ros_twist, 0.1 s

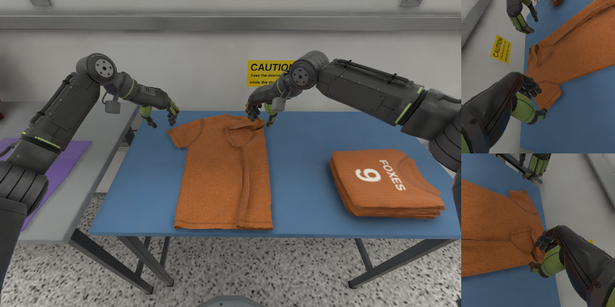R 612 -93 876, 15 -10 -98, 57 82 1, 37, tips 15 21 125, 21 73 125, 4 72 125, -12 73 122, -28 75 109. L 614 216 863, 17 6 -98, -34 94 0, 36, tips 15 -21 124, 21 -73 125, 4 -72 125, -13 -72 122, -28 -75 109. Base. Head 0 47. Camera 97 1 1273, 68 0 -73, 0 -100 0

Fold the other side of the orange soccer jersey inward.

right_twist: {linear: {x: 0.026, y: 0.000, z: -0.018}, angular: {x: 0.00, y: 0.02, z: 0.00}}
right_gripper: {position: 0.037}
right_thumb: {thumb_x: 0.000, thumb_y: 0.000, thumb_z: 0.000}
right_index: {index_x: 0.000, index_y: 0.000, index_z: 0.000}
right_middle: {middle_x: 0.000, middle_y: 0.000, middle_z: 0.000}
right_ring: {ring_x: 0.000, ring_y: 0.000, ring_z: 0.000}
right_little: {little_x: 0.000, little_y: 0.000, little_z: 0.000}
left_twist: {linear: {x: 0.025, y: 0.000, z: -0.018}, angular: {x: 0.00, y: 0.02, z: 0.00}}
left_gripper: {position: 0.036}
left_thumb: {thumb_x: 0.000, thumb_y: 0.000, thumb_z: 0.000}
left_index: {index_x: 0.000, index_y: 0.000, index_z: 0.000}
left_middle: {middle_x: 0.000, middle_y: 0.000, middle_z: 0.000}
left_ring: {ring_x: 0.000, ring_y: 0.000, ring_z: 0.000}
left_little: {little_x: 0.000, little_y: 0.000, little_z: 0.000}
cmd_vel: {linear: {x: 0.137, y: 0.000}, angular: {z: 0.00}}
head: {pan: 0.00, tilt: 0.00}
